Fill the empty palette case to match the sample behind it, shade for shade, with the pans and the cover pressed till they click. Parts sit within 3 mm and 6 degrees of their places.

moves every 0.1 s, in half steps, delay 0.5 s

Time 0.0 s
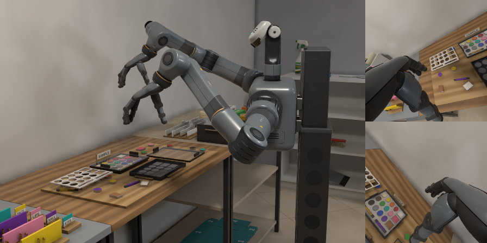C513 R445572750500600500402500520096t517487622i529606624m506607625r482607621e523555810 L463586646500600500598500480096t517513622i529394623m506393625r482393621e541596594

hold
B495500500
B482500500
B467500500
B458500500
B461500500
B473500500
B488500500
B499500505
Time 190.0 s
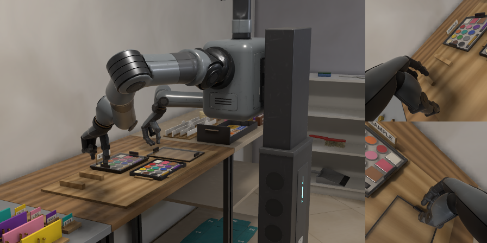C513 R460639778526596486415529544016t517530624i525563624m506563624r487540567e559590762 L418622652500600501575501433046t517496624i527411625m506456575r487460567e461537556

hold
hold
hold
R500510500
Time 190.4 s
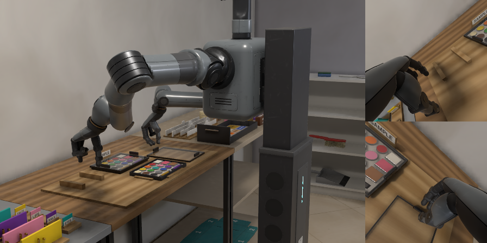C513 R460639778526596486415529544016t517530624i525563624m506563624r487540567e559590762 L412622647500600501587501452046t517496624i527411625m506456575r487460567e461538556

R501522502500498500500
R501526502
R500522500
R502518499
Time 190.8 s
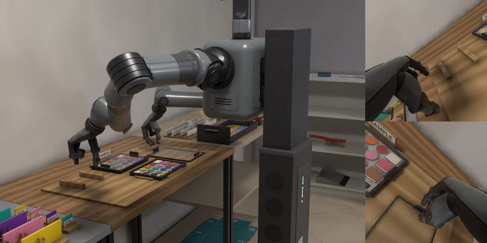C513 R460639778526596486415529544016t517530624i525563624m506563624r487540567e559590762 L410623645500600501591501458046t517496624i527411625m506456575r487460567e461538556

R500514500
hold
hold
hold
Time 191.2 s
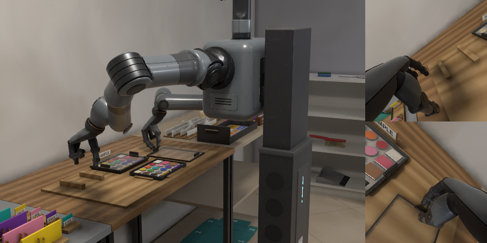C513 R460644778526596487415529543016t517530624i525563624m506563624r487540567e558591761 L410623645500600501591501458046t517496624i527411625m506456575r487460567e461538556

Rt500504500i500498501m500498501
Rt500506500i500496501m500496501
Ri500495500m500495500
Rt500501500i499493500m500494500
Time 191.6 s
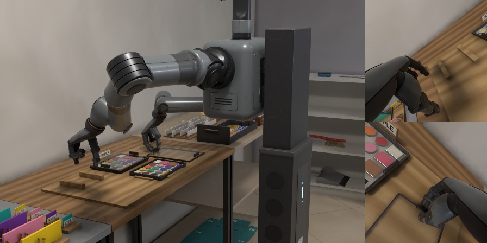C513 R460646778526596487415529543016t517530624i525563624m506563624r487540567e558591760 L410623645500600501591501458046t517496624i527411625m506456575r487460567e461538556

Ri499493500m500494500
Rt500502499i500497499m500499499
Rt502517495i500494497m500495497r500500499
R502500499t504532487i499489494m500489493r500500497
Rt506539480i499482492m500483491
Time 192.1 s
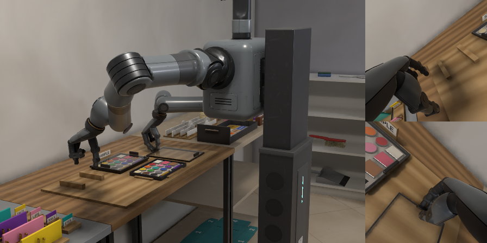C513 R460646778526596487415529543008t517535624i525559625m506559625r487540567e558591760 L410623645500600501591501458046t517496624i527411625m506456575r487460567e461538556

Ri499482491m500483490r500500497
R500498500i498481491m500482490r500500497
R500492500r500500497
R500486500r500500497
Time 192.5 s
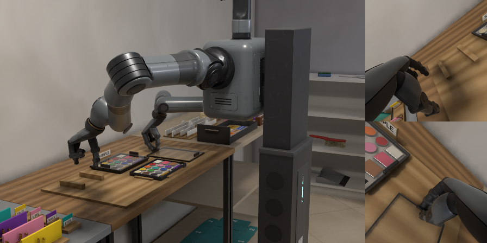C513 R460646778526596487415529543004t517536624i524556625m506557625r487540566e558591760 L410623645500600501591501458046t517496624i527411625m506456575r487460567e461538556

R497472492500496500500
R491462480500488500500r500501497
R487468458501478497500
R482480437499470498500
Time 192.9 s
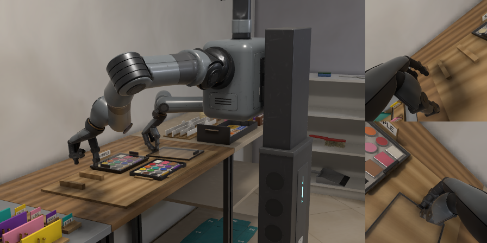C513 R460646778526596487415529543002t516538623i524556624m506556624r487540562e559591760 L410623645500600501591501458046t517496624i527411625m506456575r487460567e461538556

R481490428499468498500t506535481r500501498
R481494428499468498500
R481496426499466498500
R486498425499466498500
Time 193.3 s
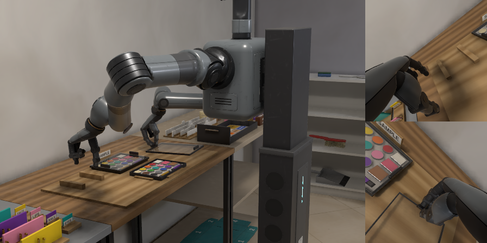C513 R459640775526596489412529538002t516538623i524556624m506556624r487541559e558590761 L410623645500600500591501458046t517496624i527411625m506456575r487460567e461538556

R489498426500466500500
R490500425500466500500
R491500426499468498500
R493500428499468498500
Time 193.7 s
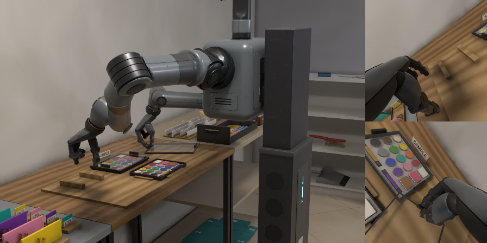C513 R455638760529596496406529515002t516538623i524556624m506556624r487542557e555590761 L410623645500600500591501458046t517496624i527411625m506456575r487460567e461538556

R494498427499468498500
R499498426499466498500
R500498428500466500500
R501500430500468500500
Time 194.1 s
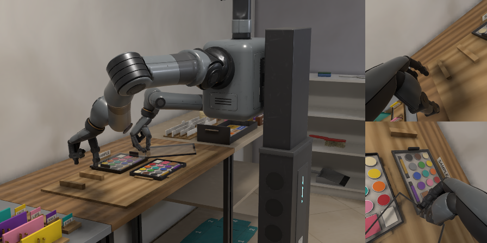C513 R452638743529596504405529490002t516538623i524556624m506556624r487542556e551592759 L410623645500600501591501458046t517496624i527411625m506456575r487460567e461538556

R504500430499468498500
R506498431499466498500
R508498432500466500500
R508500432500468500500
